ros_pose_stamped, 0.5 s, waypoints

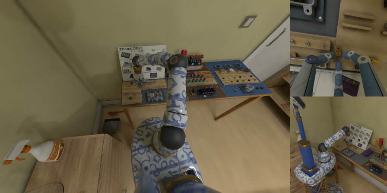R 597 43 26, 0 0 -100, 51 86 0, 23, tips 0 -19 146, 17 10 147, -17 9 147. Base. Head -14 57. Camera 8 134 728, 52 -13 -84, -25 -97 0
pose: {position: {x: 0.5966, y: 0.0426, z: 0.0256}, orientation: {x: 0.262, y: 0.965, z: 0.000, w: 0.001}}
gripper: {position: 0.0226}
thumb: {thumb_x: 0.0000, thumb_y: -0.0194, thumb_z: 0.1464}
index: {index_x: 0.0168, index_y: 0.0098, index_z: 0.1469}
middle: {middle_x: -0.0166, middle_y: 0.0094, middle_z: 0.1467}
base: {forward: 0.0000, left: 0.0000, turn_left: 0.000}
head: {pan: -0.251, tilt: 1.001}

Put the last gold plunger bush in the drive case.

pose: {position: {x: 0.5971, y: 0.0422, z: 0.0148}, orientation: {x: 0.261, y: 0.965, z: -0.001, w: 0.004}}
gripper: {position: 0.0125}
thumb: {thumb_x: 0.0000, thumb_y: -0.0144, thumb_z: 0.1464}
index: {index_x: 0.0118, index_y: 0.0068, index_z: 0.1469}
middle: {middle_x: -0.0116, middle_y: 0.0074, middle_z: 0.1467}
head: {pan: -0.253, tilt: 1.000}
